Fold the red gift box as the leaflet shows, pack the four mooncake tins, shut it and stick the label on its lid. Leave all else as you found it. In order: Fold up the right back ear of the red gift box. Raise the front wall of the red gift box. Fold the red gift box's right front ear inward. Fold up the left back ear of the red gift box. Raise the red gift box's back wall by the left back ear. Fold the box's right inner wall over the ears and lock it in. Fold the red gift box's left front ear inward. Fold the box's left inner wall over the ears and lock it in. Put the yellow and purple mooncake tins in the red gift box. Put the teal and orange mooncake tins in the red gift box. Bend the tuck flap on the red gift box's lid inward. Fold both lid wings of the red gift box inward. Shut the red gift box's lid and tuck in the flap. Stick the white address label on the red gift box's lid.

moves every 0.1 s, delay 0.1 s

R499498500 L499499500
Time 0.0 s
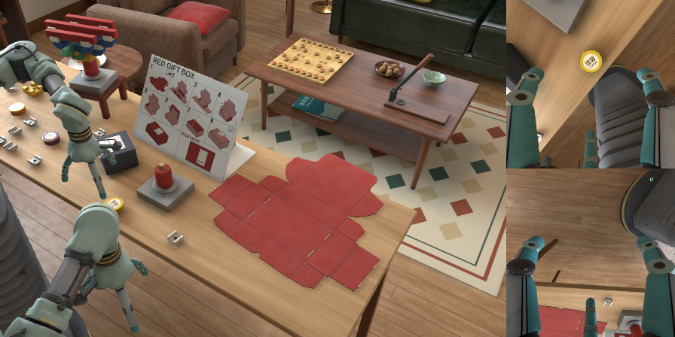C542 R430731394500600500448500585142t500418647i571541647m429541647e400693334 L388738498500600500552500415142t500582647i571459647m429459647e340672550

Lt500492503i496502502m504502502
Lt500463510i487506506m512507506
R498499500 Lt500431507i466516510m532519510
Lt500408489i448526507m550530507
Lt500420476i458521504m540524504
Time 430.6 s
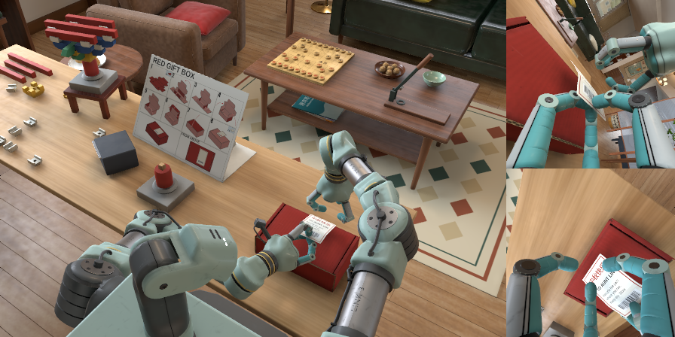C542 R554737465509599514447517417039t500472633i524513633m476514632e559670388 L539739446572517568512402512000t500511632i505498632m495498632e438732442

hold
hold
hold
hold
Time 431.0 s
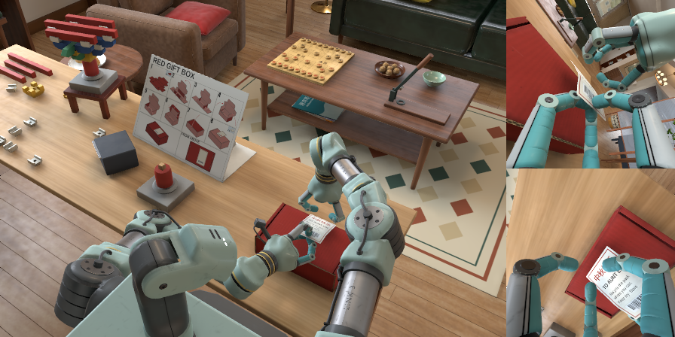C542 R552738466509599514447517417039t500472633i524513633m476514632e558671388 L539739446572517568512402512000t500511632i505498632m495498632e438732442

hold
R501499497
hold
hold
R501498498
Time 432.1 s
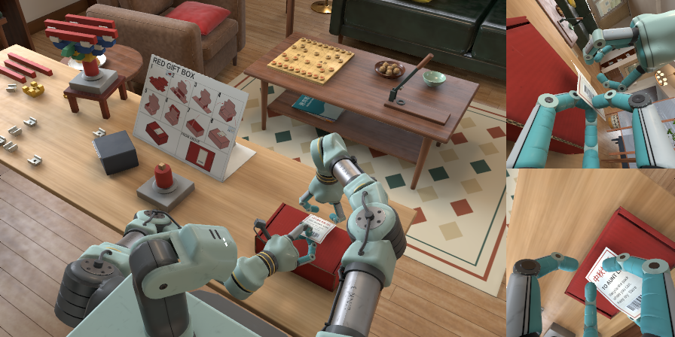C542 R552740466509598515447517417039t500472633i524513633m476514632e559672388 L540741445572518568513402512000t500511632i505498632m495498632e438733442

R500517497
R499515498
R499514498
R499514498
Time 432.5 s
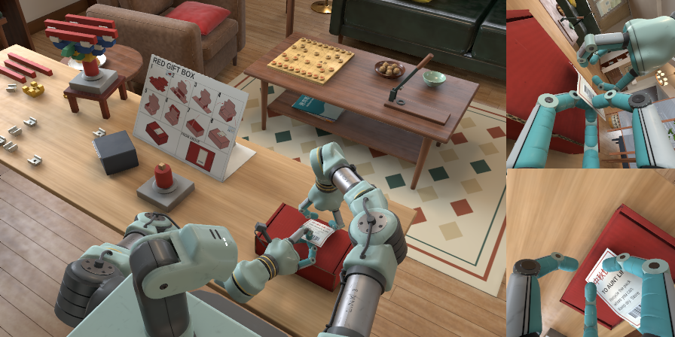C542 R552746465509598515447518417039t500472633i524513633m476514632e560675388 L540743445572517568512402512000t500511632i505498632m495498632e438733441

R500513498 Lt500488491i484509485m517509484
R500511498 Lt500496497i494503495m507503495
R500508498 Lt500501500i501500500m499500500
R500506498 Lt500502500i502499500m498499500
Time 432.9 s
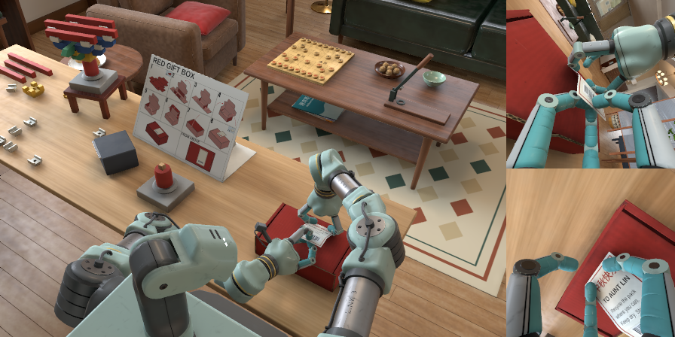C542 R552751465509598515447518417039t500472633i524513633m476514632e560678388 L540743445572517568512402512000t500511632i506498632m495498632e438733441

R500505498 Lt500504500i503498500m497498500
Ri501501500 L501498500t500504500i503498500m497498500
L500499499t500503500m497498500
L494498492t500503500i505497500m495496500e498500500
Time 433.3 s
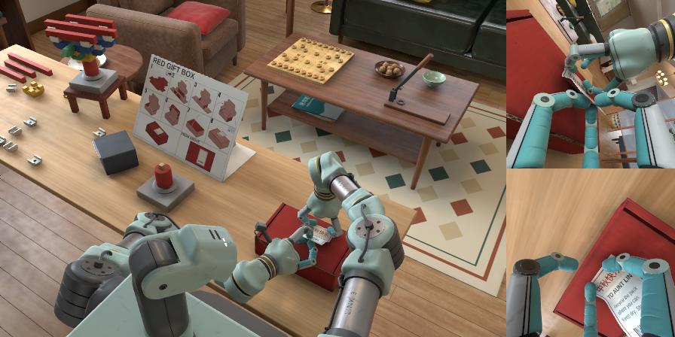C542 R552752465509598515447518417039t500472633i524513632m476514632e560679388 L540743445572517568512402512007t500516632i509496632m491496632e438733441

Ri501501501m499500501 L486499484t500501500i506496500e494504498
L481498479t500499500i507497500e491508495
Ri502501502m499500502 L479498478t500501500i505498500m495497500
L480495485t500506500i507496500m492495500
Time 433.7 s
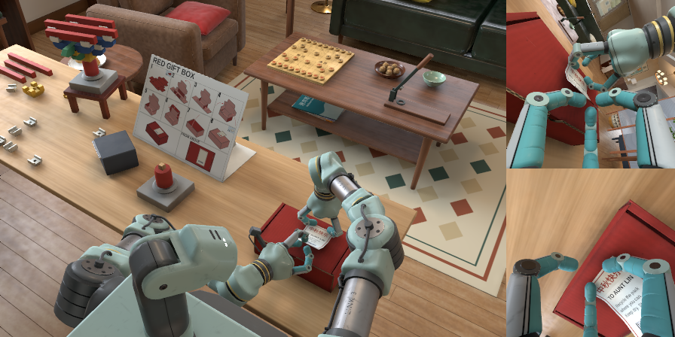C542 R552752465509598515447518417039t500472633i523514632m476514632e560679388 L535743440572518568513402512016t500516632i515492632m487493632e435735440

L482493495
Ri502501502m498501502 L483491502i504498500
R500501497 L483491505
R497501492498500500500i503501502 L483490504
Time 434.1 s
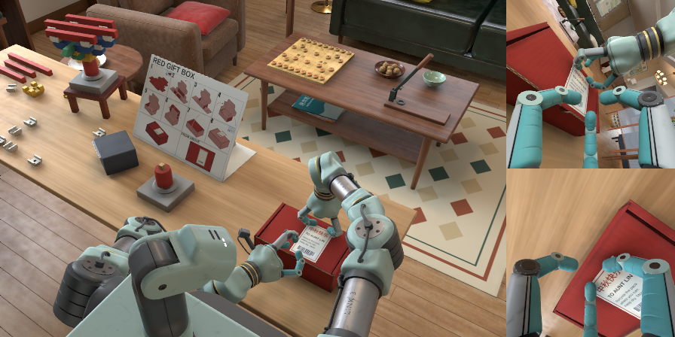C542 R552752465509598515447518417039t500472633i523514632m477514632e560679388 L528740440572517568512402512029t500523632i520489632m480489632e430735440

R494501487497500501500 L482490505
R490501482495500503500m498502502 L483490504
R489501480495500503500i502503502 L483490504
R488501478495500503500 L483490504
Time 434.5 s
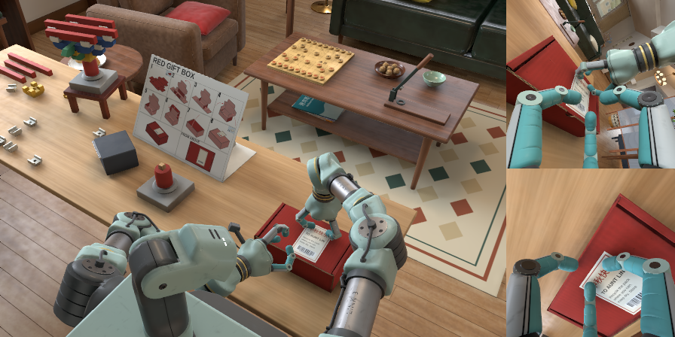C542 R549752461507599511447513416040t500472633i525513633m476513633e561678387 L522737442572518568513402512030t500523632i520489632m480488632e423732442

R488501477496500503500m498503502 L483490505t500504500i503498500m497498500
R487502477496500503500 L483491508t500511503i511493505m489494505
R487502477496500503500 L484492511t500514507i512493507m488493507
R487502477496500502500 L485492513t500511507
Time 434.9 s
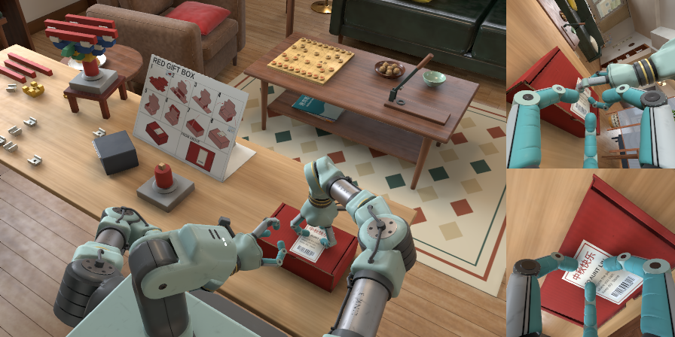C542 R545752454504600506446507416040t500472633i525514633m476514633e565676385 L516735444572518568513402512048t500532635i528484636m472484636e416729443

R487502477496500502500 L485492514m495497503e479479507
R487502477496500502500m498503501 L486492514t500503502
R488499478496500503500i501502501 L486493514t500501500
R491484484 L486492515t500501500
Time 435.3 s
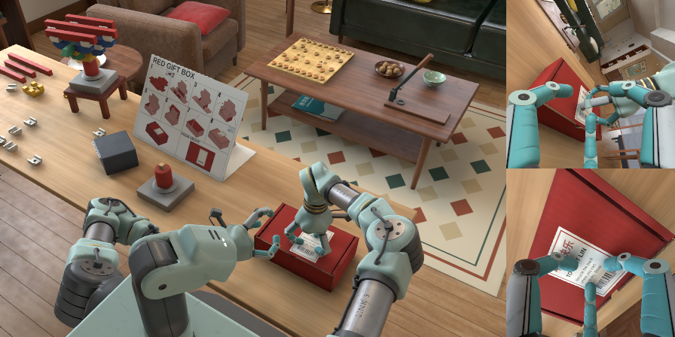C542 R541753447501600502446502416041t500472633i525514633m475515633e568675384 L512733450572517568512402512059t500538640i532482639m467481639e409722445

R498467489t500496500i504504501m495504501 L485492514t500500499
R515459487t500493504i509505506m492504506 L485492514
R533463478t500491507i507503506m493503506 L485492513
R546469471 L486492514
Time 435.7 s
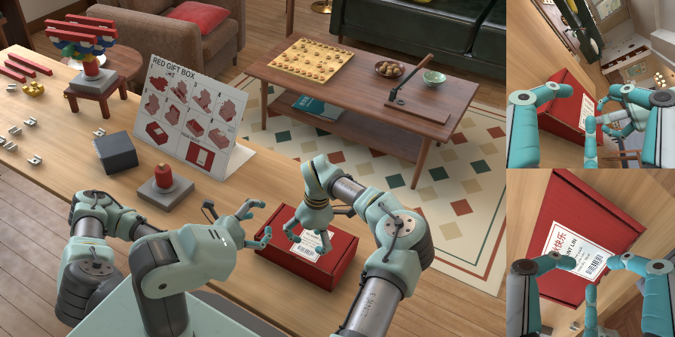C542 R544742443501600501446501416057t500466636i532519638m468519638e573667379 L506730455572517568512402512059t500538639i532482639m467481639e401716445

R551472469t500496503m499500501 L486492514
R551473469 L486493514
R550473470t500499500 L485493513
R550472469t500501500 L489494509
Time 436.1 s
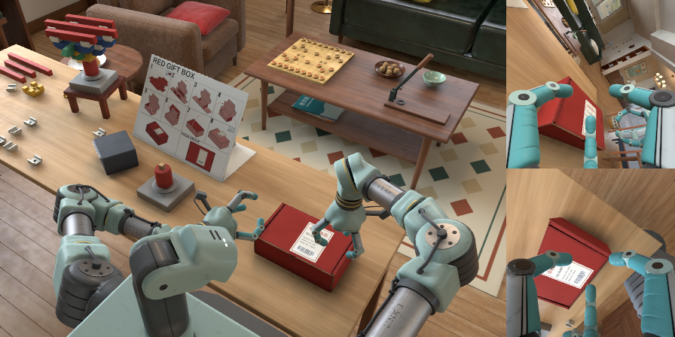C542 R561733432500600501446501416060t500462640i533519640m467519639e585660366 L502728460572518568513402512059t500538639i532482639m467481639e394711444

R551472469t500501500
R551472469t500501500
R548475471t500499500
R533482479t500499500
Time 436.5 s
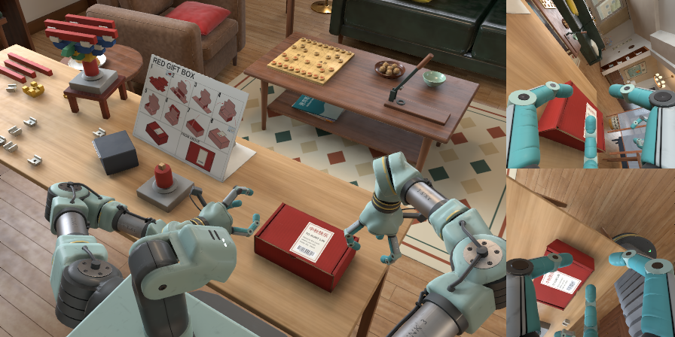C542 R578724422500600501446501416060t500463640i533519640m467519639e594655353 L500728462572517568512402512059t500538639i532482639m467481639e392709444

R517490489
L500499499
hold
R499499499
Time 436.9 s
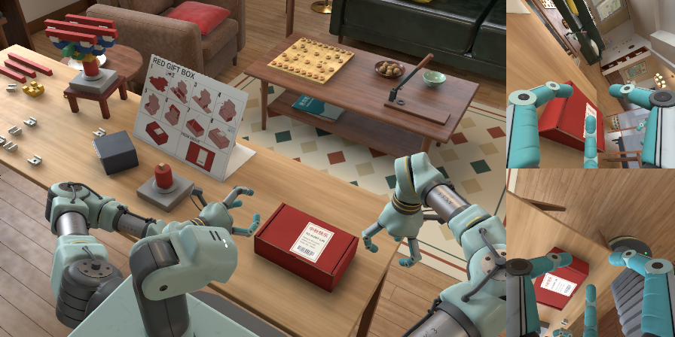C542 R582721420500600501446501416060t500462640i533519640m467519639e595654350 L500728462572517568512402512059t500538639i532482639m467481639e392709444

R497500500t500502498i496498495m504497495
R485507507t500505494i491495493m505497494
R471515515i496497494m505497494
R460522522499501500500i497498497m504498497
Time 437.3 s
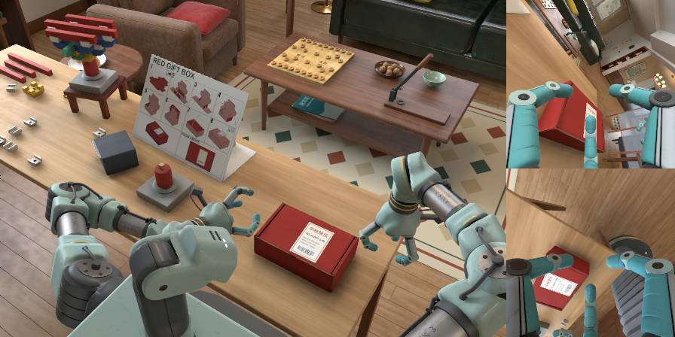C542 R579724422500600501446501416049t500466635i527516634m472516634e594655353 L500728462572517568513402512059t500538639i532482639m467481639e392709444

R457524525t500501499i498499499m504498499
R456524525t500501499
R456524524t500502499
R456524524t500503499i499499500
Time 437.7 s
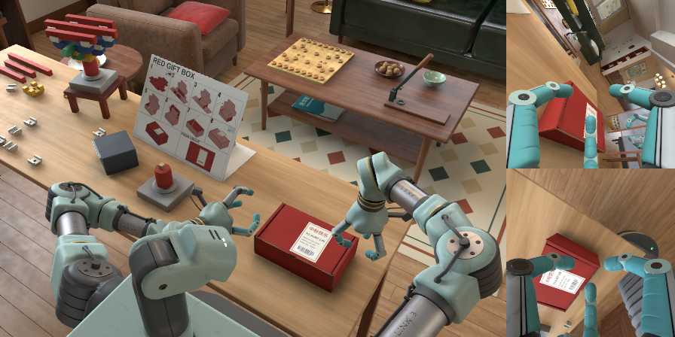C542 R564732431500600499446500416044t500468633i525515633m475514633e586660365 L500728462572518568512402512059t500538639i532482639m467481639e392709444

R457524524501501500500t500504500
R457524524t500500501i498498499m502499499
R457524524500501500500t500504499i492495496m508495496
R459528523t500502500i499500500m500499500
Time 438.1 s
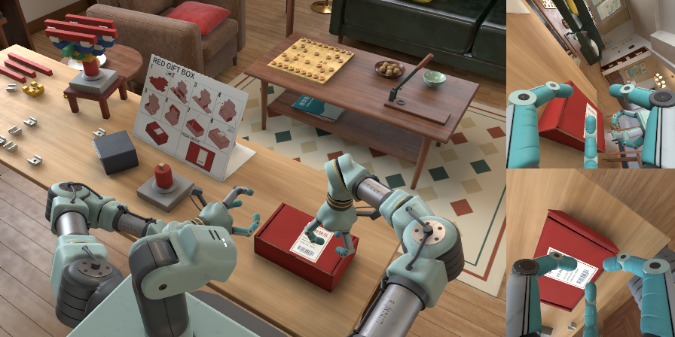C542 R549741440500600499445500417039t500470633i523513632m477513632e576666377 L500728462572517568512402512059t500538639i532482639m467481639e392709444

R463531521i501501501m498501501
R475527513
R487519505
R497512499i501501500
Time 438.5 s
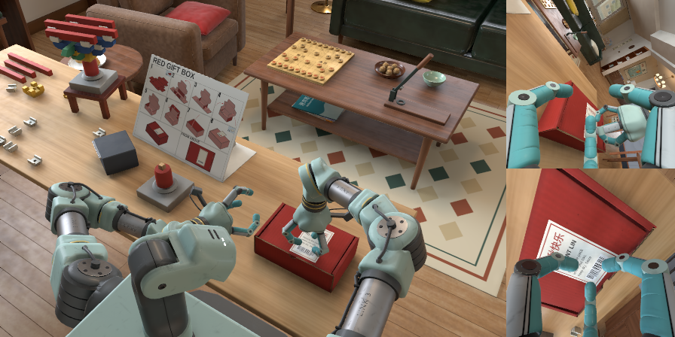C542 R539751446500600499445499417039t500472633i523513633m476514633e567674384 L500728462572518568512402512059t500538639i532482639m467481639e392709444

R499509497
R499506495
R497503494
R496502491
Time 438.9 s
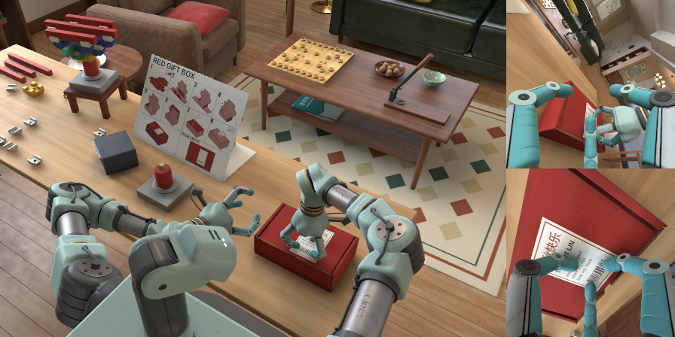C542 R539753445501600500445500417039t500472632i524514633m476514633e568675384 L500728462572517568512402512059t500538639i532482639m467481639e392709444

R495498490
R496483492
R501467493t500495500i504502500m497502500
R516459486t500492505i509505507m491505507
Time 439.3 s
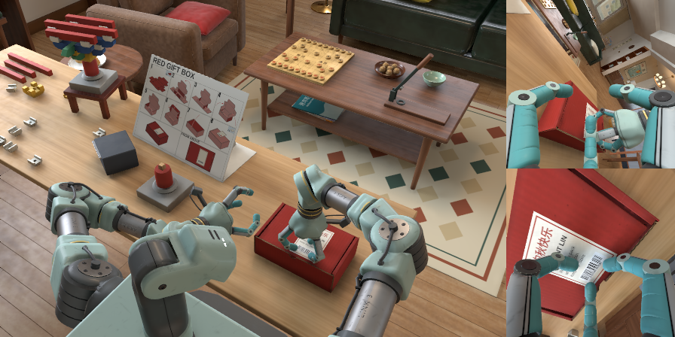C542 R537749443500600499445500417041t500472633i524514633m475514633e569672383 L500728462572518568512402512059t500538639i532482639m467481639e392709444

R531462475t500491506m492505507
R543469466500500500500
R547472464t500496503
R548473464t500499501
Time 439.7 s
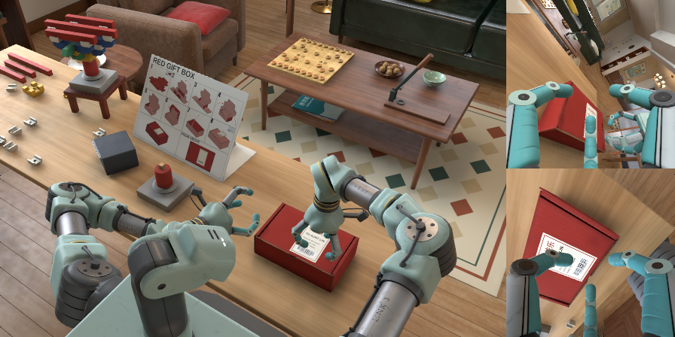C542 R549737434501600500445500417059t500463639i533519639m467519639e580663372 L500728462572517568512402512059t500538639i532482639m467481639e392709444

R547472464t500498501
R546472464t500501500
R546473464
R547473464t500501500
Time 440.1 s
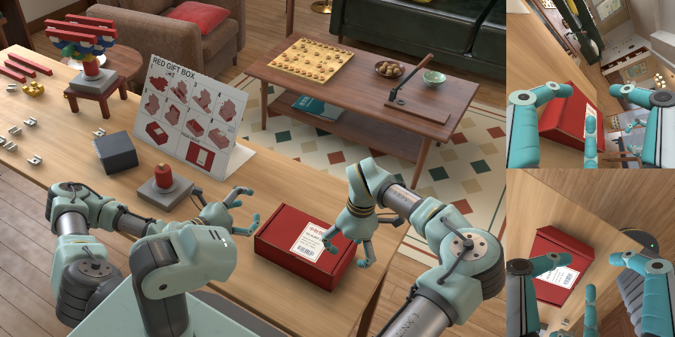C542 R565728422500600500445500417059t500462640i533519640m467519640e591657357 L500728462572517568512402512059t500538639i532482639m467481639e392709444

R545474465
R532481475t500499500
hold
hold
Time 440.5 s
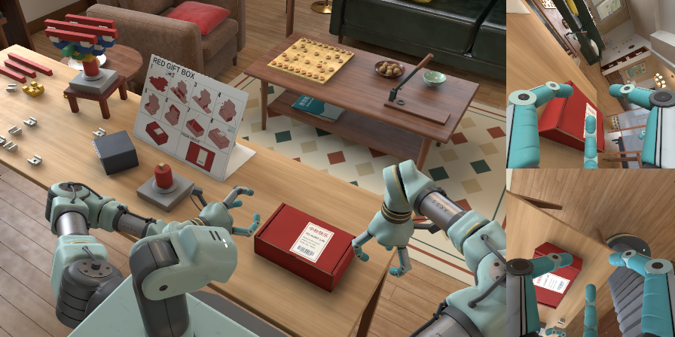C542 R577722413500600500445500417060t500462640i533519640m467519640e597653346 L500728462572517568513402512059t500538639i532482639m467481639e392709444

hold
hold
hold
hold
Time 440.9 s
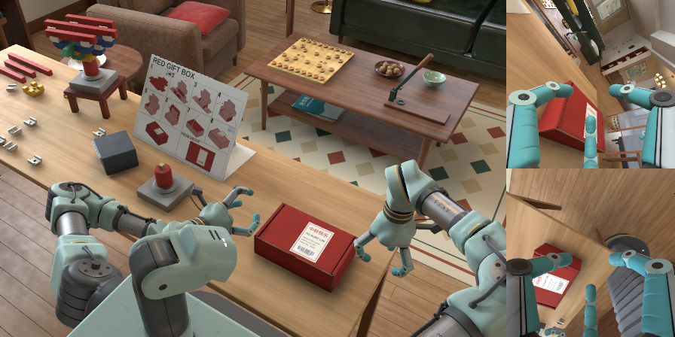C542 R577722413500600499445500417060t500462640i533519640m467519640e597653346 L500728462572517568512402512059t500538639i532482639m467481639e392709444

hold
hold
hold
hold
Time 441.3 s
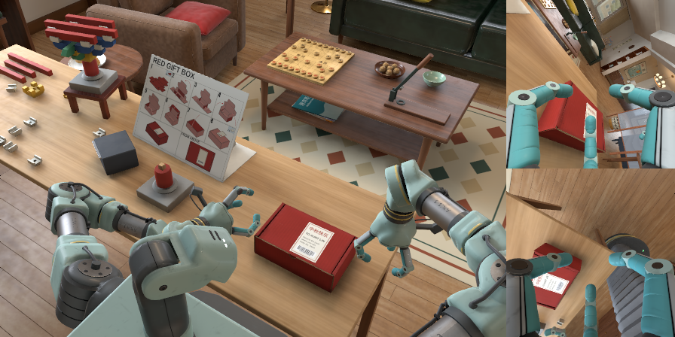C542 R577722413500600499445500417060t500462640i533519640m467519640e597653346 L500728462572517568512402512059t500538639i532482639m467481639e392709444

hold
hold
hold
hold
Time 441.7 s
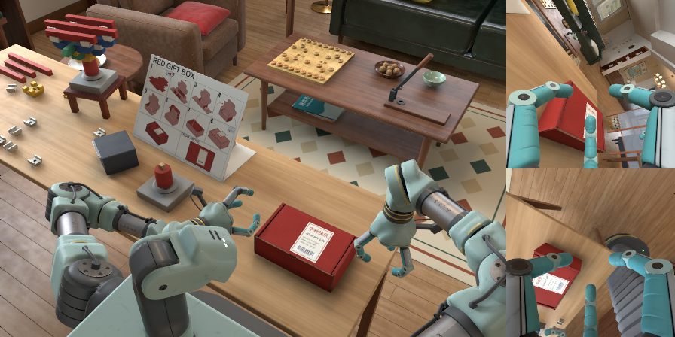C542 R577722413500600499445500417060t500462640i533519640m467519640e597653346 L500728462572517568512402512059t500538639i532482639m467481639e392709444

done
